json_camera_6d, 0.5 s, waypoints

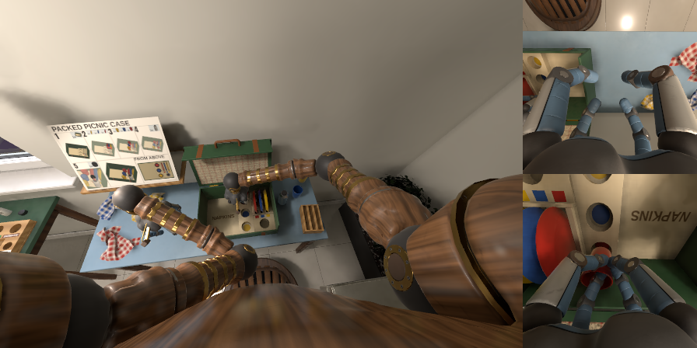R -132 146 1040, 0 40 92, -80 -55 24, 8, tips 0 -16 178, 6 -2 178, 1 12 180, -15 0 179. L -418 227 786, 0 54 84, -61 67 -43, 65, tips 0 42 179, 42 0 179, 0 -42 179, -42 0 179. Base. Camera 1083, 0 -54 -84
{"right": {"position": [-0.132, 0.146, 1.040], "rotation": [-0.597, 0.734, -0.324, -0.802, -0.548, 0.236], "gripper": 0.008, "thumb": [0.000, -0.016, 0.178], "index": [0.006, -0.002, 0.178], "middle": [0.001, 0.012, 0.180], "ring": [-0.015, 0.000, 0.179]}, "left": {"position": [-0.418, 0.227, 0.786], "rotation": [0.794, 0.513, -0.326, -0.608, 0.667, -0.431], "gripper": 0.065, "thumb": [0.000, 0.042, 0.179], "index": [0.042, 0.000, 0.179], "middle": [0.000, -0.042, 0.179], "ring": [-0.042, 0.000, 0.179]}, "base": [0.000, 0.000, 0.000]}

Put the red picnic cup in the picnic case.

{"right": {"position": [-0.131, 0.149, 1.044], "rotation": [-0.597, 0.734, -0.324, -0.802, -0.548, 0.236], "gripper": 0.000, "thumb": [0.000, -0.010, 0.175], "index": [-0.005, 0.000, 0.171], "middle": [0.000, -0.002, 0.172], "ring": [-0.003, -0.001, 0.172]}, "left": {"position": [-0.418, 0.227, 0.786], "rotation": [0.794, 0.513, -0.325, -0.608, 0.667, -0.431], "gripper": 0.065, "thumb": [0.000, 0.042, 0.179], "index": [0.042, 0.000, 0.179], "middle": [0.000, -0.043, 0.179], "ring": [-0.043, 0.000, 0.179]}, "base": [0.000, 0.000, 0.000]}
